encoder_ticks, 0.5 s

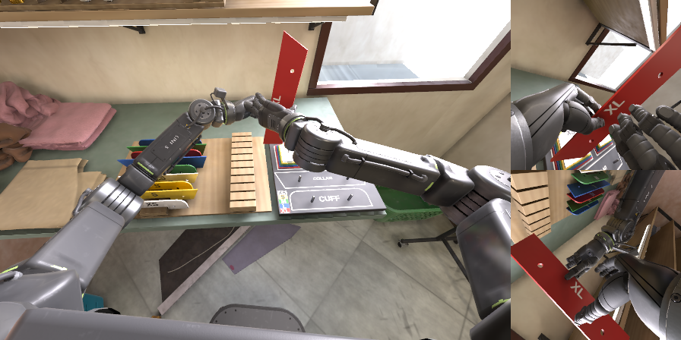R joints 70 35 -77 121 3 -56 -16, 577 -13 285, 98 -15 -13, 14 99 -8, 76, tips 13 -5 105, 18 83 106, 4 83 105, -11 83 102, -23 84 88. L joints 51 25 -44 78 -79 37 -145, 627 -6 239, -17 -97 -17, -99 16 5, 0, tips 12 -34 104, 21 -45 106, 2 -44 105, -8 -36 47, -18 -35 43. Torso joints 718. Base. Head 4 51. Camera 130 6 582, 63 5 -78, 8 -100 0
2844,2449,1171,3419,2084,1407,1861,76,13,-5,105,18,83,106,4,83,105,-11,83,102,-23,84,88,2623,2330,1549,2937,1148,2474,395,0,12,-34,104,21,-45,106,2,-44,105,-8,-36,47,-18,-35,43,718,0,0,2048,2098,2628

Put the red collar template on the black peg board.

2754,2405,1187,3378,1881,1365,1949,75,13,-4,105,18,83,105,4,82,105,-11,83,102,-23,84,88,2623,2330,1549,2937,1149,2474,395,0,16,-53,96,17,-32,100,4,-34,100,-8,-36,47,-18,-35,43,718,0,0,2048,2099,2628
